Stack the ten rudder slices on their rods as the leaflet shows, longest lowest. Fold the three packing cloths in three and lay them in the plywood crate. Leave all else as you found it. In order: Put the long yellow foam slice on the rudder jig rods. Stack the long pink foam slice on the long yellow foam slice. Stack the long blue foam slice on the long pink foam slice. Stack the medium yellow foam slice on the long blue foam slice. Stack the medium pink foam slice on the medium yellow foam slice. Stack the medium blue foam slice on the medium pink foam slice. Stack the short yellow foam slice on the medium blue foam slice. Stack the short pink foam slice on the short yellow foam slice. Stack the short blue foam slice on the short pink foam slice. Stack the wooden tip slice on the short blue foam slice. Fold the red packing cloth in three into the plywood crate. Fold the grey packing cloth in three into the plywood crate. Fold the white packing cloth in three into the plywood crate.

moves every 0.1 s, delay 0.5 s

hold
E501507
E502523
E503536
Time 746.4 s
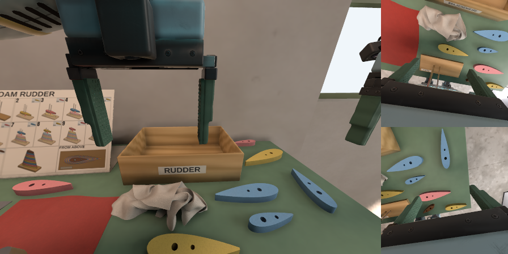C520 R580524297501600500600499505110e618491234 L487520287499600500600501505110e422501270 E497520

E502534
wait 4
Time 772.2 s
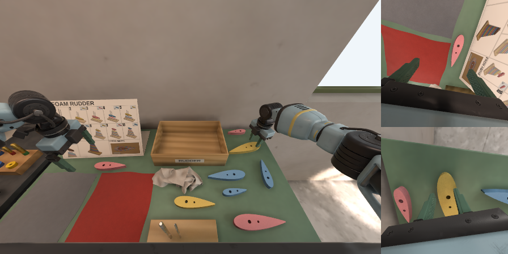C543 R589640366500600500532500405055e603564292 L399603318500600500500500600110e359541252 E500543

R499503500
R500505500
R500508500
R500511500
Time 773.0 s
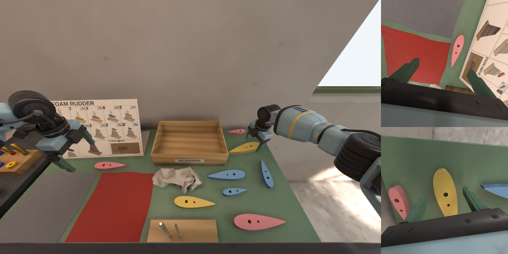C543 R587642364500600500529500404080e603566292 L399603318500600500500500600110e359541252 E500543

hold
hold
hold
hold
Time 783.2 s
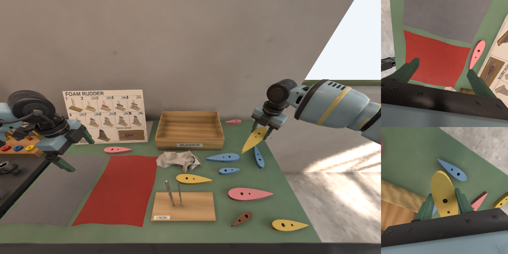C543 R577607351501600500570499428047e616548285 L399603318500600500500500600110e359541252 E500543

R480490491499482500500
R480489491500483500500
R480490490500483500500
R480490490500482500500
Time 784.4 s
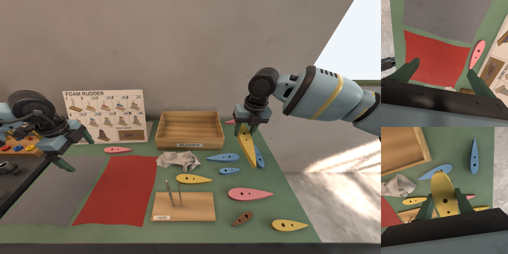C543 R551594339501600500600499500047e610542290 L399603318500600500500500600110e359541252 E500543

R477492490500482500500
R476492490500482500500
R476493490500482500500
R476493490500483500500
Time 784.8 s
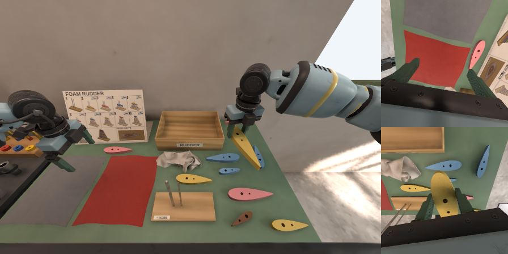C543 R541590335500600500596500527047e605540293 L399603318500600500500500600110e359541252 E500543

R475494490500483500500
R474494489500482500500
R474495489500482500500e481494507
R473496489500482500500
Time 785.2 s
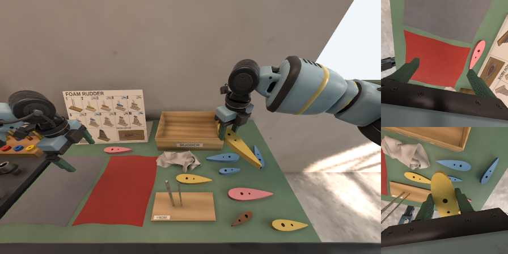C543 R531587331500600500586500552047e599539296 L399603318500600500500500600110e359541252 E500543

R472496489499483500500
R471496489499483500500
R471497490500482500500
R470498489500482501500
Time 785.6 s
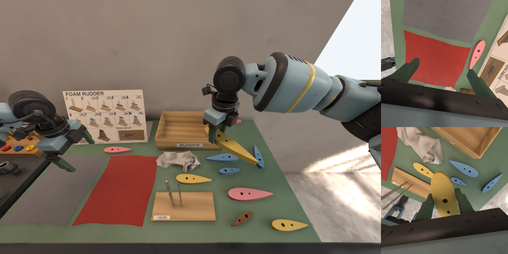C543 R520585326500600501569499572047e592537299 L399603318500600500500500600110e359541252 E500543

R469498489500483501500
R469499489500483500500e473496504
R469499489500482500500
R470498489500482500500
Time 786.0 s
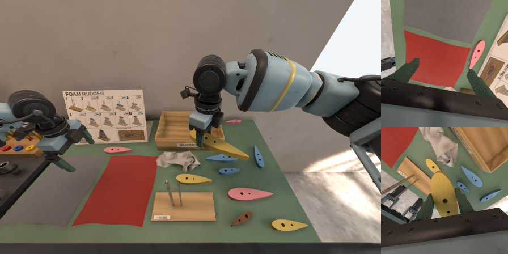C543 R508583321501600500548500588047e581536302 L399603318500600500500500600110e359541252 E500543

R472498489500484500500
R475499490500486501500
R481499493500489501500
R488499496500493500500
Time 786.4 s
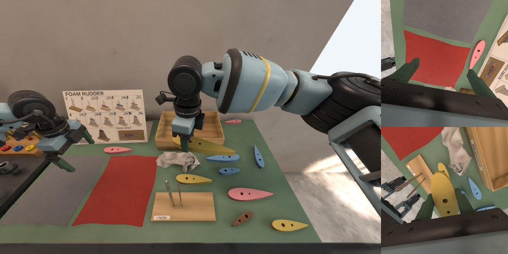C543 R494582316500600500523500597047e570535304 L399603318500600500500500600110e359541252 E500543

R495500498
hold
hold
hold
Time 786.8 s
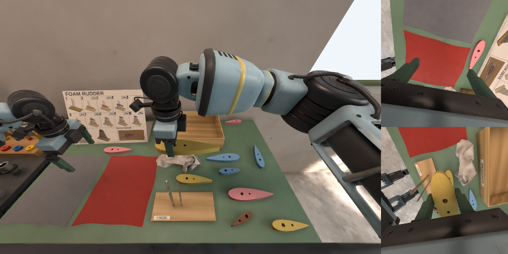C543 R484582312500600500502500600047e560535304 L399603318500600500500500600110e359541252 E500543

R499500496
R499501492
R499502486
R499502481
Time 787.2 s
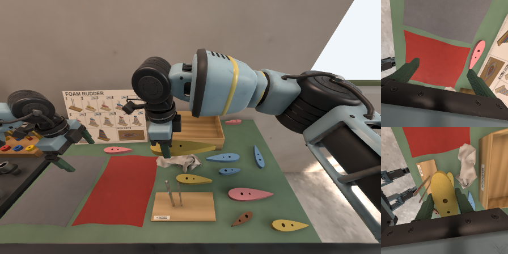C543 R482582312500600500499500600047e558535304 L399603318500600500500500600110e359541252 E500543

R499502479
R499502480e500496499
R499501486e500496499
R499500491
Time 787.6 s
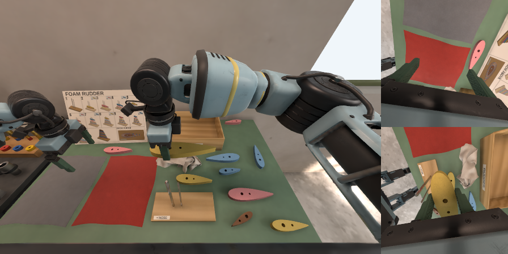C543 R482582308500600500500500600047e558536304 L399603318500600500500500600110e359541252 E500543

R500502495500500500500
hold
hold
hold
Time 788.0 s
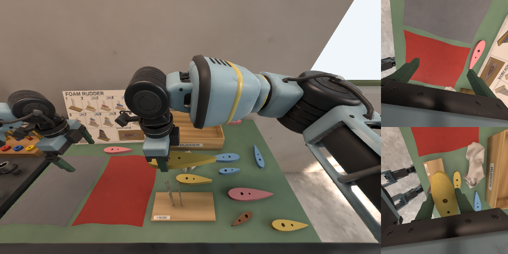C543 R481583301500600500500500600047e558535304 L399603318500600500500500600110e359541252 E500543

R500500497
R499501493500501500500
R499502487
R499503484500501500500
R499504483
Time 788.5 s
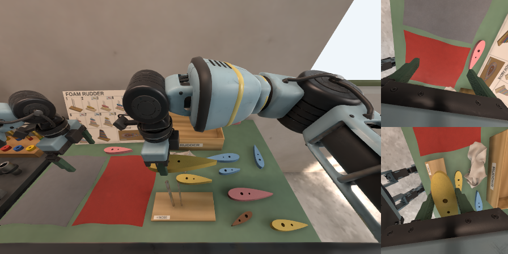C543 R481583300500600500500500600047e558535304 L399603318500600500500500600110e359541252 E500543

R499504484500501500500
R500505490
R500505496
hold
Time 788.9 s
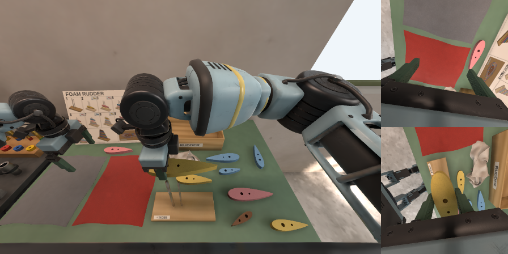C543 R481584295500600500501500600047e557536304 L399603318500600500500500600110e359541252 E500543

R500501500
hold
hold
R500501500
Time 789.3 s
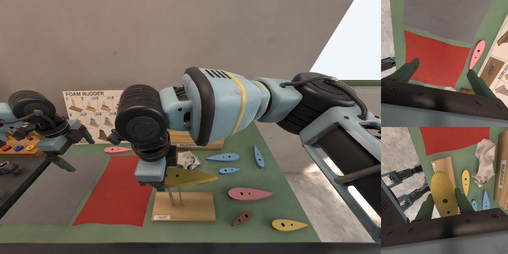C543 R481586290500600501502499600047e556536304 L399603318500600500500500600110e359541252 E500543

R500503500
R500505500
R500506500
R500507499
R500508499
R500509500
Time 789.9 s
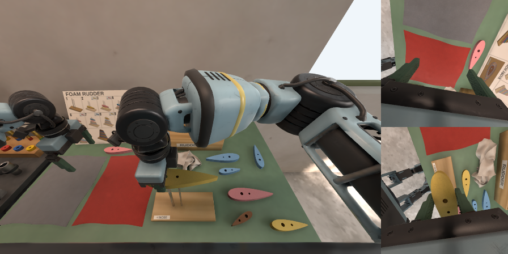C543 R481587290500600500502500600047e556537304 L399603318500600500500500600110e359541252 E500543

R500509500
R500508500
R500506500
R500505500
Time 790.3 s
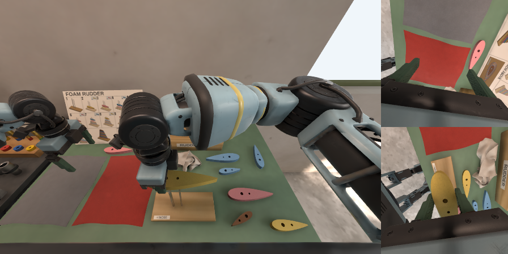C543 R481590290500600500502500600047e556539304 L399603318500600500500500600110e359541252 E500543

R500503500
hold
hold
R500503500
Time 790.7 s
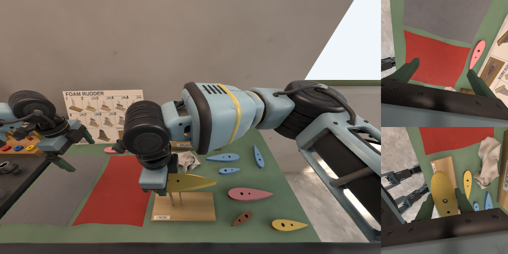C543 R481593290500600501502499600047e556541304 L399603318500600500500500600110e359541252 E500543

R500507500
R500512500
R500515500
R500517500
